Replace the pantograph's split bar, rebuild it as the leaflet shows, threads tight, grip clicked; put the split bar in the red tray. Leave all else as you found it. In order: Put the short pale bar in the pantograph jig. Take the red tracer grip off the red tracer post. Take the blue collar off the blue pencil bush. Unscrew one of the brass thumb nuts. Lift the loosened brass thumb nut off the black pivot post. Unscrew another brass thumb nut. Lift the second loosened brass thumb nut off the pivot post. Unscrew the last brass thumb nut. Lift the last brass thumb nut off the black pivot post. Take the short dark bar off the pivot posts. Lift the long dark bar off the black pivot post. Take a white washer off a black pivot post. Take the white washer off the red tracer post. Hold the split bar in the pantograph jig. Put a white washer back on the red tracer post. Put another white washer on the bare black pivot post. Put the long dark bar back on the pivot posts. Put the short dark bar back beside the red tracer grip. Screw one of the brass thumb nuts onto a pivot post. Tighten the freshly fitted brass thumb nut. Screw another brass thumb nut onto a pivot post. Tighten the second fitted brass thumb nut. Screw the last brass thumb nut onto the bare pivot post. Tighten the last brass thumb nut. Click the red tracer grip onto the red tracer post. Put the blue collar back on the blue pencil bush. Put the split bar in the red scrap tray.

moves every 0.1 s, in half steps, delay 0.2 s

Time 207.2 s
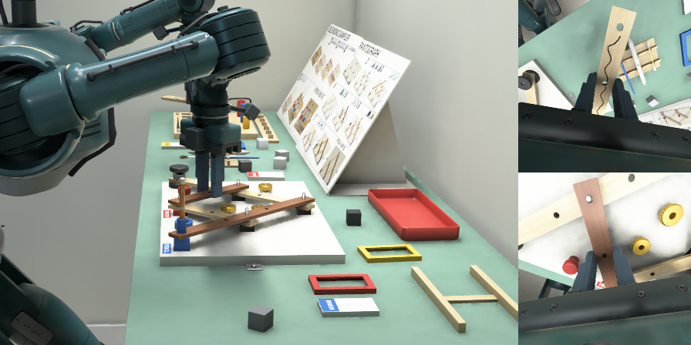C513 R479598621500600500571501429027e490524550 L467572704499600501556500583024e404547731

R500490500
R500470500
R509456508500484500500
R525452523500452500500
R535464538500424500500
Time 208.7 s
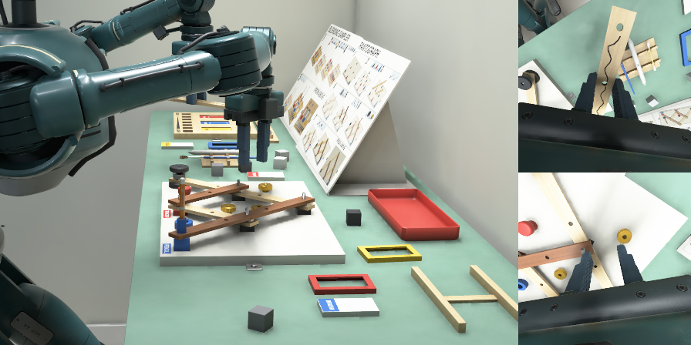C513 R499588642499600500564501577037e487534569 L467572704499600501556500583024e404547731

R509500511500484500500
hold
hold
hold
R503516500
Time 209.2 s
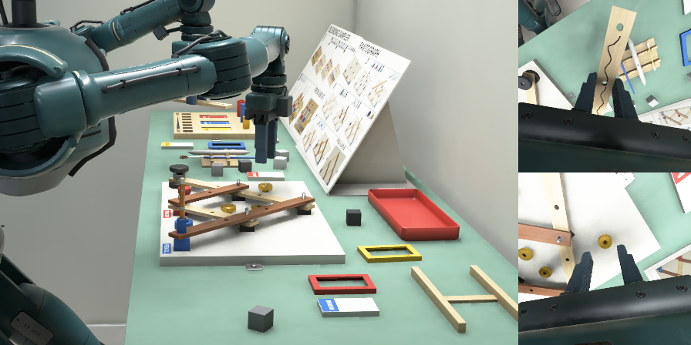C513 R504588647499600500537500593037e485536575 L467572704499600501556500583024e404547731

R504534499
R503552500
R500560500
R498550501502500499500
R500534500
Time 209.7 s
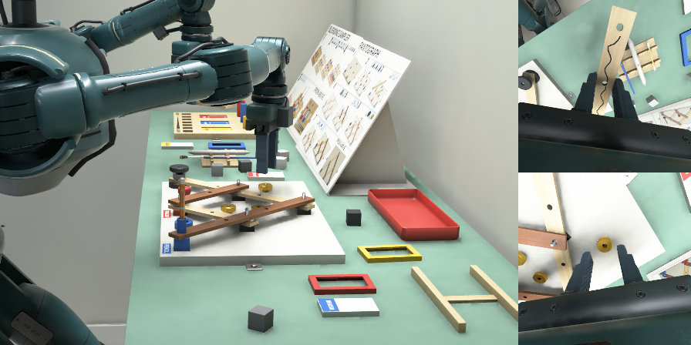C513 R505595647499600500537500593037e485539575 L467572704499600501556500583024e404547731

R500518500
hold
hold
hold
R500500500500500500484
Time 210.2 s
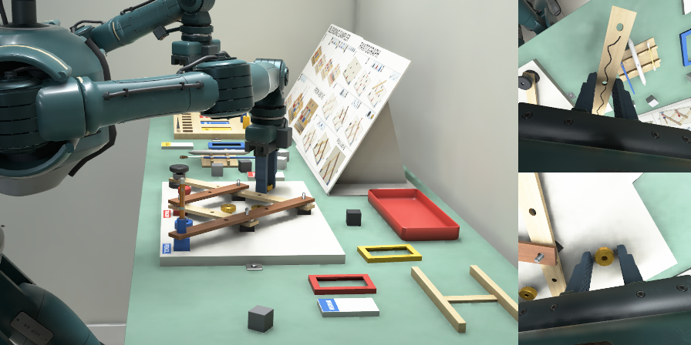C513 R505603647500600501537499593037e486543575 L467572704499600501556500583024e404547731

hold
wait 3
R500500500500500500495
R500490500
R500472500
R499454498500484500500
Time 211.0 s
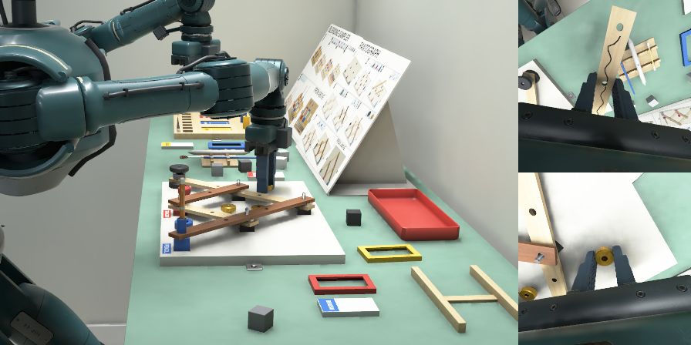C513 R505603647500600501537499593025e486543575 L467572704499600501556500583024e404547731

R499444496500458500500
R494446492500434500500
R486458483497414500500
R479476478497404500500
R476490475500402500500
